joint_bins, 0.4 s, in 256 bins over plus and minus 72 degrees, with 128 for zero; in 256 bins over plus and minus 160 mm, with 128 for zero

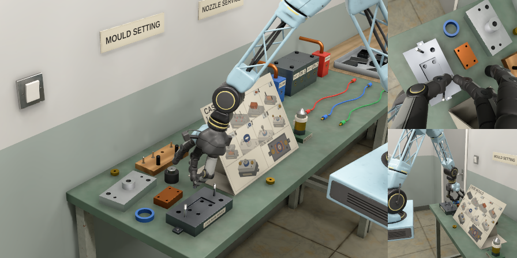R joints -37 26 4 123 11 14 49, 515 416 106, 18 26 -95, 94 -33 9, 1, tips 0 -14 176, 30 95 176, 0 11 178, -30 95 176. Torso joints 527. Base. Camera -574 1440 1023, 66 -61 -45, -67 -74 2

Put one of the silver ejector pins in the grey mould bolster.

126 128 129 134 129 122 129 0 128 128 128 128 128 128 128 128 128 128 128 128 128 128 128 128
